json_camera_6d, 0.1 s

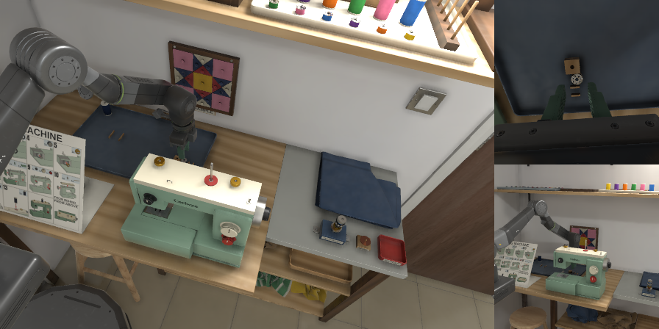R -226 -45 1084, -12 64 76, 24 -73 64, 32. Base. Camera 892, 12 -63 -77
{"arm": {"position": [-0.226, -0.045, 1.084], "rotation": [-0.963, -0.262, 0.066, 0.242, -0.726, 0.644], "gripper": 0.032}, "base": [0.000, 0.000, 0.000]}

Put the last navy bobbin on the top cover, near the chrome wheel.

{"arm": {"position": [-0.226, -0.045, 1.085], "rotation": [-0.962, -0.265, 0.070, 0.248, -0.727, 0.640], "gripper": 0.032}, "base": [0.000, 0.000, 0.000]}
